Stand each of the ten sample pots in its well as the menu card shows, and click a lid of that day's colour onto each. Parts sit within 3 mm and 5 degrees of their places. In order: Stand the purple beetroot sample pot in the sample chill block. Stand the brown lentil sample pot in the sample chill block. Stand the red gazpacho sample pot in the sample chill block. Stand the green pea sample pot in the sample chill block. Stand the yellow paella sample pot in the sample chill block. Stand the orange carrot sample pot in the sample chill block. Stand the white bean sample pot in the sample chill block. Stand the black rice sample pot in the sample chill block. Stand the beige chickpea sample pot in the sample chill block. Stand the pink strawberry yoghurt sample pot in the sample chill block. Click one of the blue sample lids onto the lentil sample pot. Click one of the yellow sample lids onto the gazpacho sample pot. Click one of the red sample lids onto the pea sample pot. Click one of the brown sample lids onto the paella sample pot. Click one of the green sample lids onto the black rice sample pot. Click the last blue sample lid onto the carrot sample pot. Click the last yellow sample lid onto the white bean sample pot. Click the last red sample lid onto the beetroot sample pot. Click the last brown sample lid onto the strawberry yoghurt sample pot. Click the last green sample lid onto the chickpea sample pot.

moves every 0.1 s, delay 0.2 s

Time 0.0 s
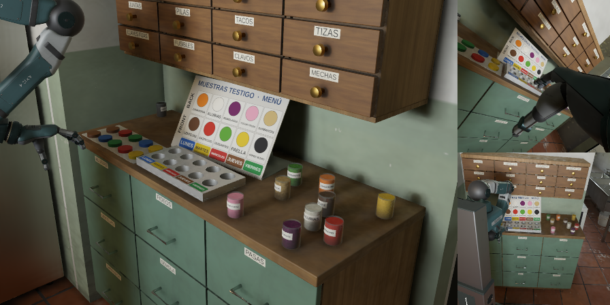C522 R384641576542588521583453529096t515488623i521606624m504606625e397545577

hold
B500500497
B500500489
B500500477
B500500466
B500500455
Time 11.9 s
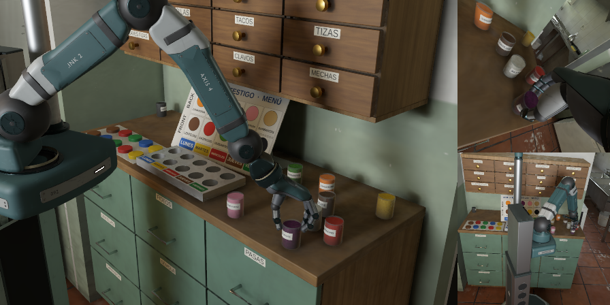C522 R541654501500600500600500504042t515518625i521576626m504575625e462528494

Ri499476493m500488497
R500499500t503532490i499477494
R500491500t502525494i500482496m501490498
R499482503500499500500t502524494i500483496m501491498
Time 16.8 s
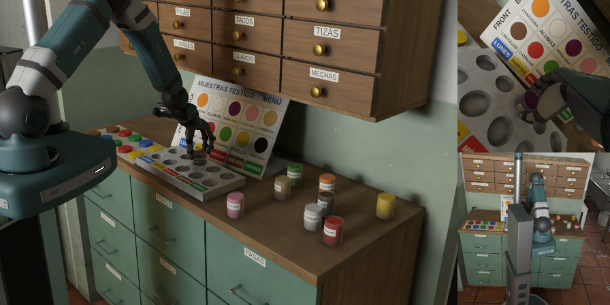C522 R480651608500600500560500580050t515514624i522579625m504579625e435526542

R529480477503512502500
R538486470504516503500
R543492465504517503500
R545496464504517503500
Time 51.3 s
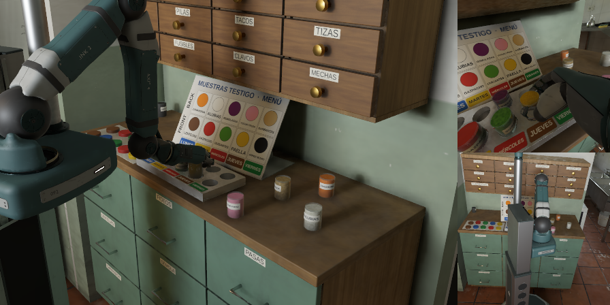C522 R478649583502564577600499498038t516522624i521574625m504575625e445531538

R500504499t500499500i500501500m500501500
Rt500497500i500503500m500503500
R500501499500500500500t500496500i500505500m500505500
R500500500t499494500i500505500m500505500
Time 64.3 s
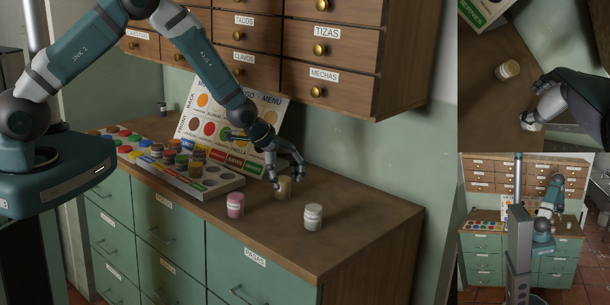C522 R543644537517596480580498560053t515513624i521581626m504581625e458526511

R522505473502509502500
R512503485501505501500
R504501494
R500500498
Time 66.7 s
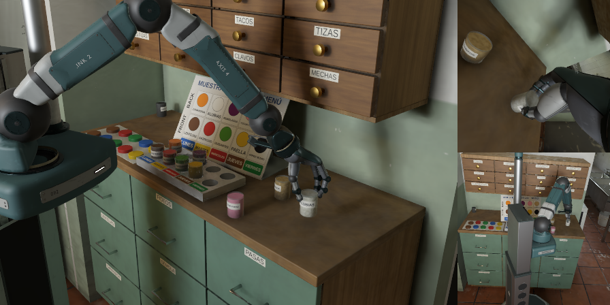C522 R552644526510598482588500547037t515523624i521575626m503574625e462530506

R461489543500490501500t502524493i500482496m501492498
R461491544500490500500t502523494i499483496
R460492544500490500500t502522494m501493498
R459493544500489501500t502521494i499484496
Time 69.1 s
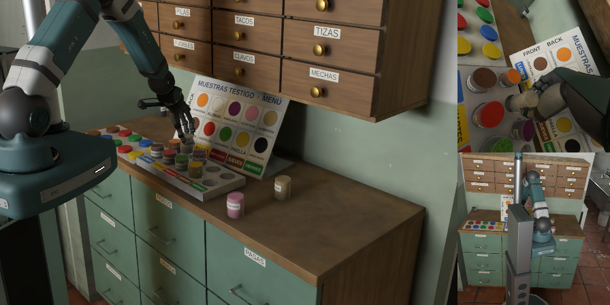C522 R468644620520598495524500597037t515522624i521574625m504574625e427523545

Rt502525493i499482496
hold
R500501499
R499504499500501501500
R499508499
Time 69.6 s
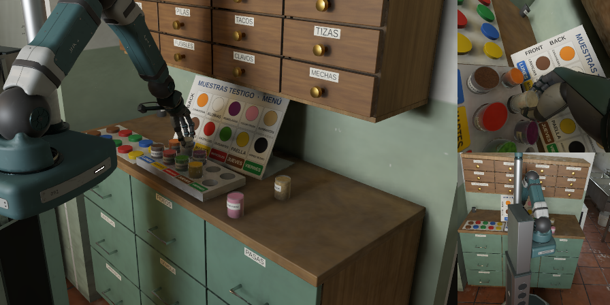C522 R468645621520598495524500597037t515522624i521574626m504574625e427525546

R500511499
R500512499
R500512500t502519495i499486497m500494498
R500508500t500507499i500495500m500498500
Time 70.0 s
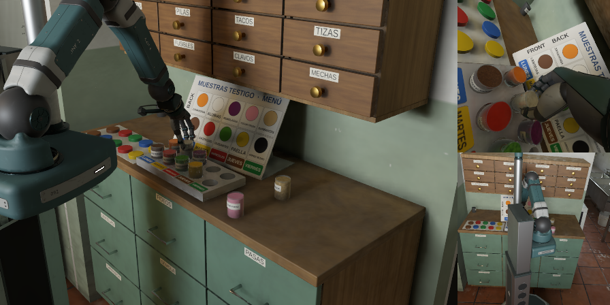C522 R468648620519598495525500597037t515522624i521574626m504574625e428526547

R500503500t500499500i500501500m500501500
Rt500497500i500503500m500503500
R500501500t500496500i500505500m500505500
Rt500494500i500505500m500506500
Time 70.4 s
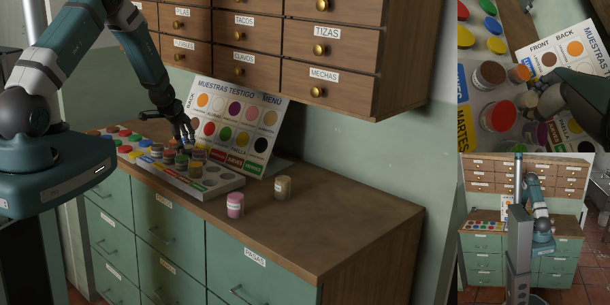C522 R468652620519598495525500597040t515520624i521575626m504574625e429528549

Rt500496500i500501500m500502500
R500498499
R500492499
R500484499
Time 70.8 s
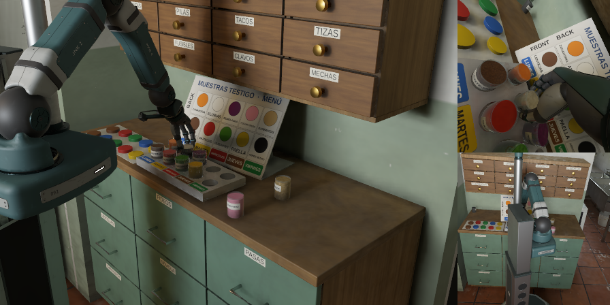C522 R468652620519598495525500597050t515515624i521580626m504580625e429528549

R501475496501502501500
R503471490501505502500
R507474482502509504500
R509481475502512506500
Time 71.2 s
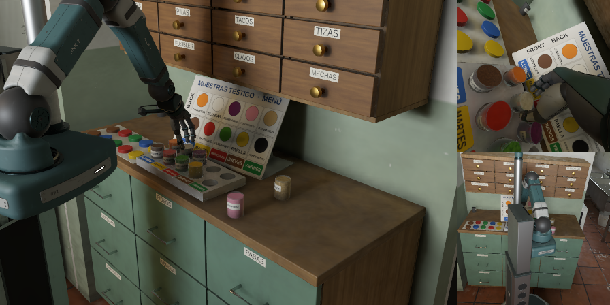C522 R468646620519598495526500597050t515514624i521579626m504579625e428525546

R511487471503514507500
R512492470503515507500
R512495469503515506500
R511497471503514506500
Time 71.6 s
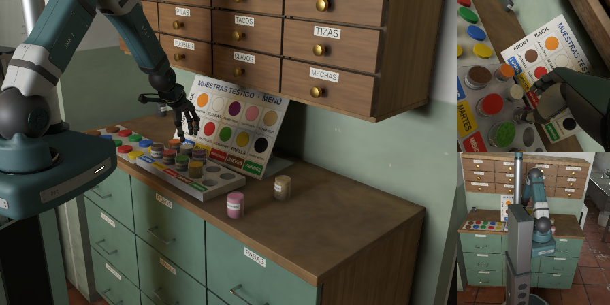C522 R471638611511599496541499591050t515514624i521579626m504579625e427517537

R509498476502512505500
R507498482501509504500
R504499490501505502500
hold
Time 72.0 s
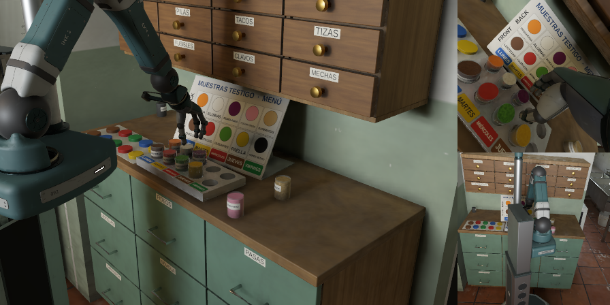C522 R475636600502600499559499581050t515514624i521579626m504579625e427514531

hold
hold
hold
B500500499
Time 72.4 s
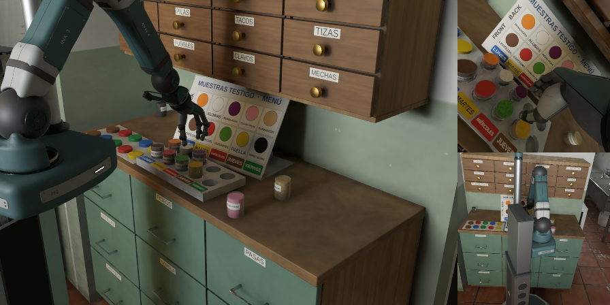C522 R476636597500600500562500578050t515514624i521579626m504579625e428513530

B500500492
B500500477
R501500499 B500500459
B500500445
R501500499 B500500435
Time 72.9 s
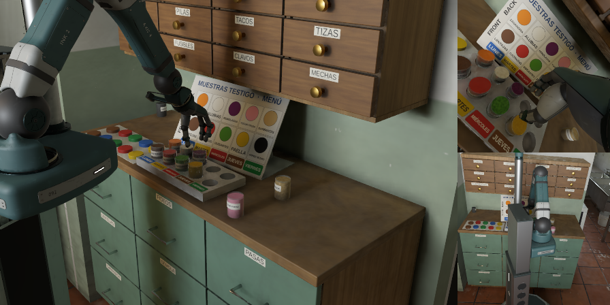C522 R480636593500600500565500576050t515514624i521579626m504579625e428513529

B500500429
R500500499 B500500427
B500500430
B500500438
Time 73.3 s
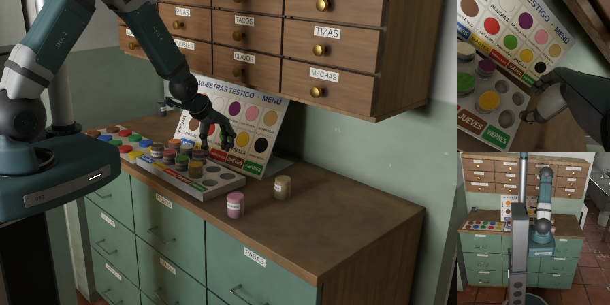C522 R496636573500600500578500562050t515514624i521579626m504579625e433513521

B500500450
B500500465
R500499501 B500500482
B497500495
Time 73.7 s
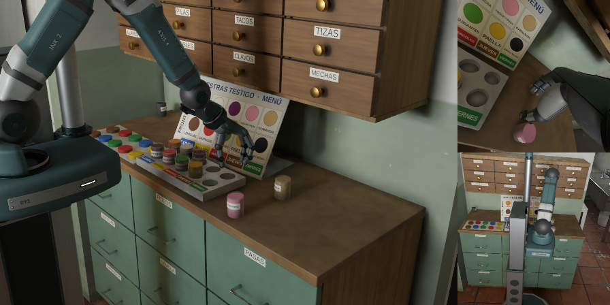C522 R507636553500600500588500548050t515514624i521579626m504579625e436513511

R499500501 B490500501
B480500501
B470500501
B461500501
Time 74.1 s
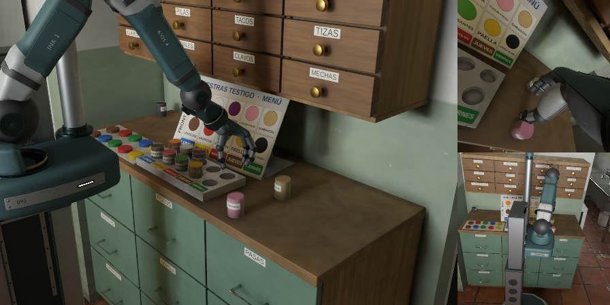C522 R506636553500600500588500547050t515514624i521579626m504579625e436513511

B453500501
B446500501
B440500501
B434500501
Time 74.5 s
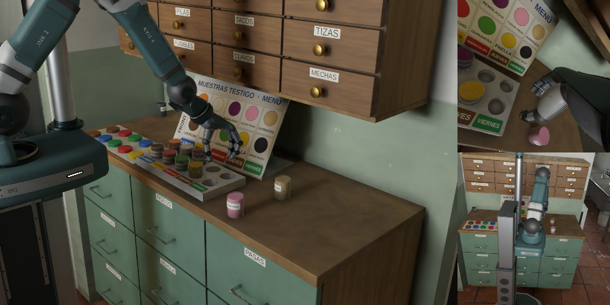C522 R496636567500600500588500547050t515514624i521579626m504579625e426513523

B430500501
B428500501
B427500501
B427500501
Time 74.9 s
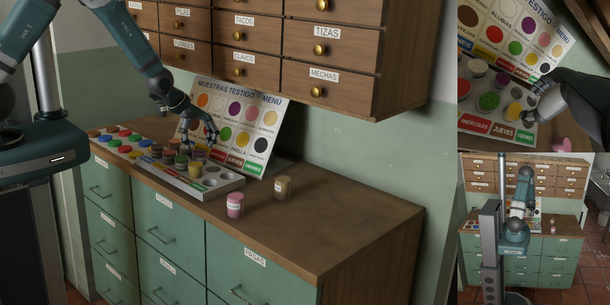C522 R478636589500600500588500547050t515514624i521579626m504579625e410513544

B429500501
B432500501
B437500501
B442500501
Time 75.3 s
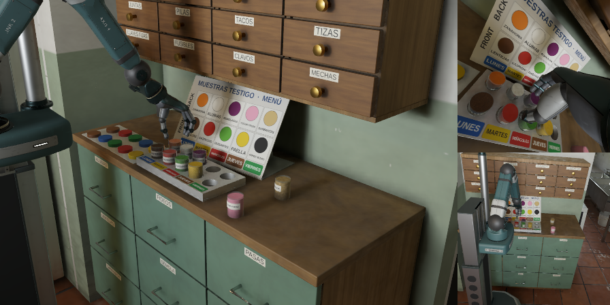C522 R460636613500600500588500547050t515514624i521579626m504579625e391513568

B449500501
B457500500
B465500500
B474500500
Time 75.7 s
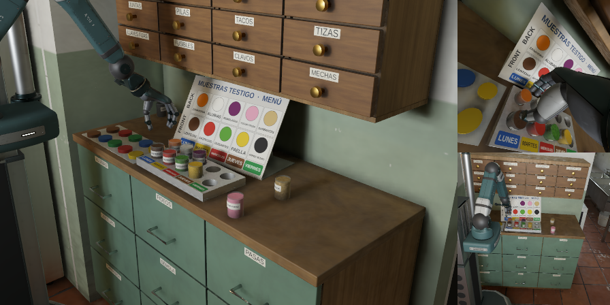C522 R445636631500600500588500547050t515514624i521579626m504579625e376513587

B484500500
B494500501
B499500508
B501500520
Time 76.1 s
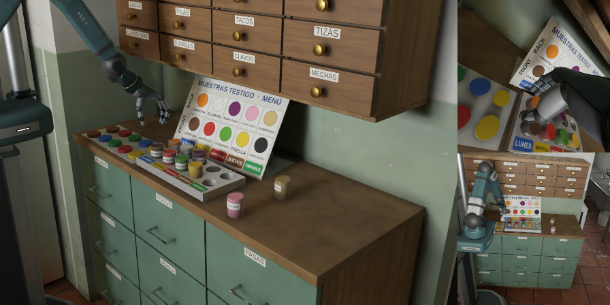C522 R439636639500600500588500547050t515514624i521579626m504579625e369513596

B500500535
R499499502 B500500548
B500500559
B500500568
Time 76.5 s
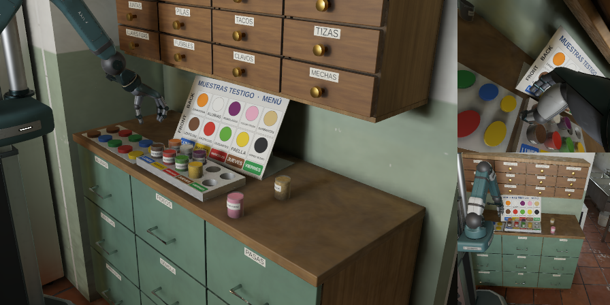C522 R435636647500600500584500553050t515514624i521579626m504579625e368513599

R500500500 B500500574
R499500501 B500500578
B500500579
B500500576
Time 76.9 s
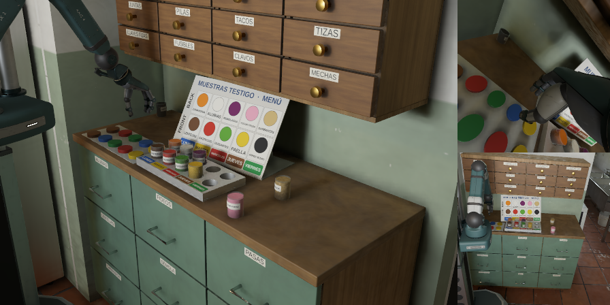C522 R421636669500600500572500569050t515514624i521579626m504579625e364513608

B500500571
B500500564
B500500554
R500500499 B500500542
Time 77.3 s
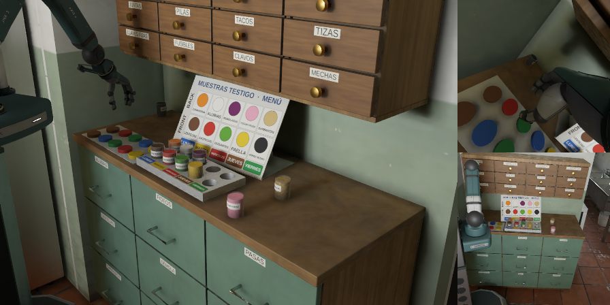C522 R400636690500600500556500583050t515514624i521579626m504579625e358513618

B500500529
R501500499 B500500515
hold
hold
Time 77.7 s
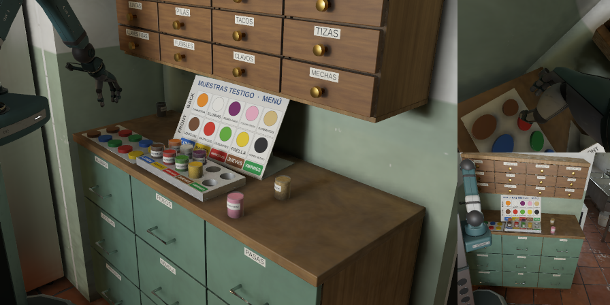C522 R388636698500600500546500589050t515514624i521579626m504579625e353513623

hold
hold
R503501504500498498500t500498500i500502499m500502500
R507502509500495495500
R512503517501491492500i500502500
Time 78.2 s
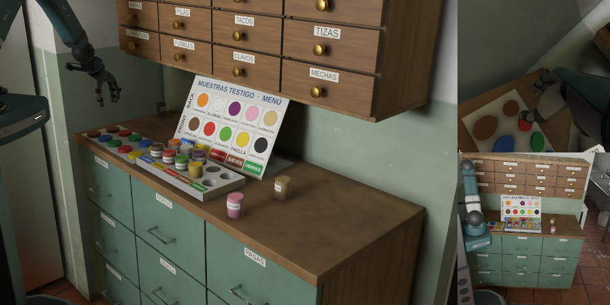C522 R388636698500600500546500589050t515514624i521579626m504579625e353513624

R516504523501489489500
R518505525501488487500
R518505525501487487500
R517505526501487486500
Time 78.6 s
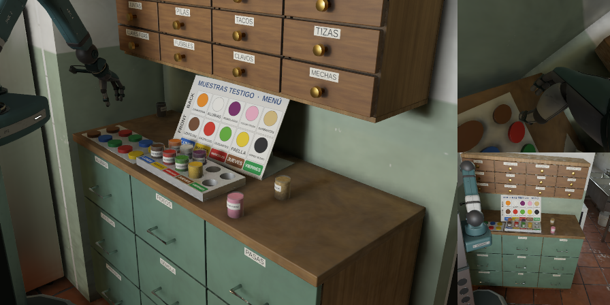C522 R393637705511599501536495593053t515513624i521581625m504581625e355517628

R517505526501487486500
R518505526500488486500
R519505526500488485500
R519505526501489485500
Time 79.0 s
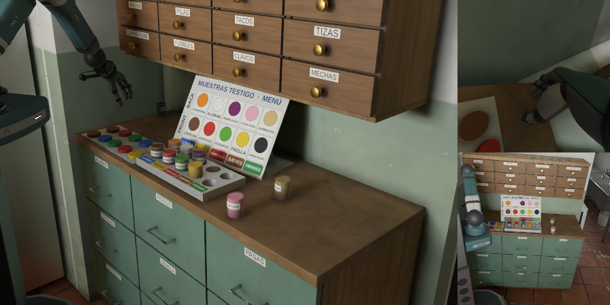C522 R401639716529596506516489598053t515513624i521581625m504581625e358523634

R518506525501489485500
R518506525500489485500
R519506526500489484500
R520506527500490484500
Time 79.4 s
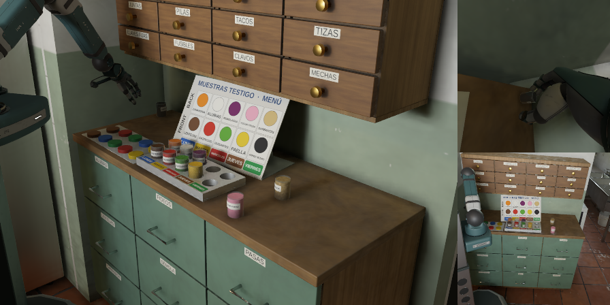C522 R409641727547587512498488599053t515513624i521581625m504581625e361531640

R521507527499490484500
R523508527498491484500
R525508527498492484500
R523507524498493487500
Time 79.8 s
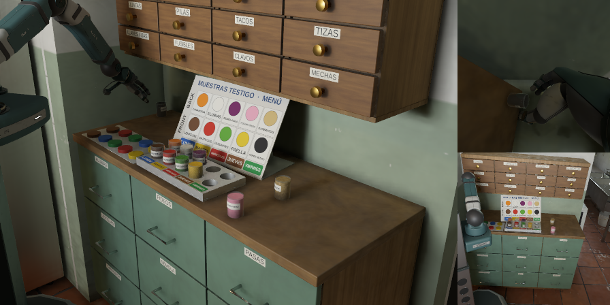C522 R418643738563575519481492598053t515513624i521581625m504581625e365541646

R518506518499495490500
R510503510
R503501503500499498500
hold
